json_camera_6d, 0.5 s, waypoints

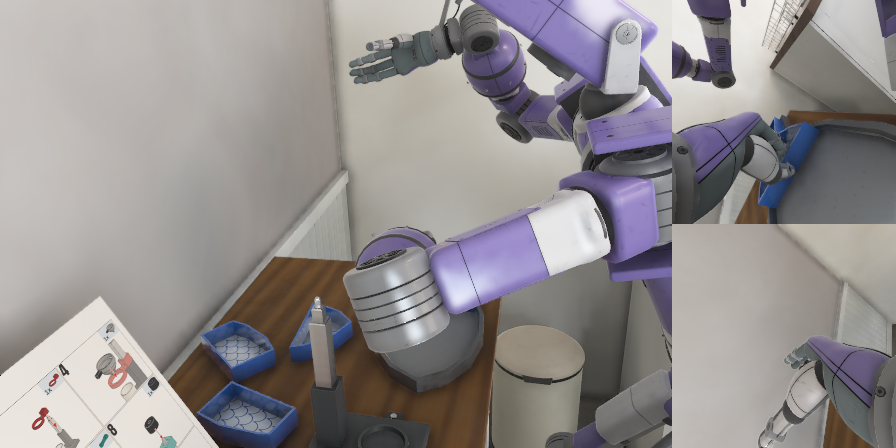R 53 -323 1180, -94 22 -24, -23 7 97, 96, tips 15 -12 123, 21 106 124, 4 106 125, -13 107 122. L 188 131 1128, -6 67 74, -66 53 -53, 2, tips 17 -39 125, 22 -58 126, 5 -55 125, -12 -51 121. Base. Camera 1417, -8 -92 -39
{"right": {"position": [0.053, -0.323, 1.180], "rotation": [-0.235, -0.972, 0.016, -0.232, 0.072, 0.970], "gripper": 0.096, "thumb": [0.015, -0.012, 0.123], "index": [0.021, 0.106, 0.124], "middle": [0.004, 0.106, 0.125], "ring": [-0.013, 0.107, 0.122]}, "left": {"position": [0.188, 0.131, 1.128], "rotation": [0.746, 0.522, -0.413, -0.663, 0.530, -0.529], "gripper": 0.002, "thumb": [0.017, -0.039, 0.125], "index": [0.022, -0.058, 0.126], "middle": [0.005, -0.055, 0.125], "ring": [-0.012, -0.051, 0.121]}, "base": [0.000, 0.000, 0.000]}

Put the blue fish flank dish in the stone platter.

{"right": {"position": [0.053, -0.323, 1.180], "rotation": [-0.235, -0.972, 0.016, -0.232, 0.072, 0.970], "gripper": 0.096, "thumb": [0.015, -0.012, 0.123], "index": [0.021, 0.106, 0.124], "middle": [0.004, 0.106, 0.125], "ring": [-0.013, 0.107, 0.122]}, "left": {"position": [0.187, 0.129, 1.127], "rotation": [0.746, 0.523, -0.411, -0.663, 0.531, -0.528], "gripper": 0.018, "thumb": [0.016, -0.031, 0.124], "index": [0.022, -0.065, 0.125], "middle": [0.005, -0.063, 0.125], "ring": [-0.013, -0.062, 0.121]}, "base": [0.000, 0.000, 0.000]}
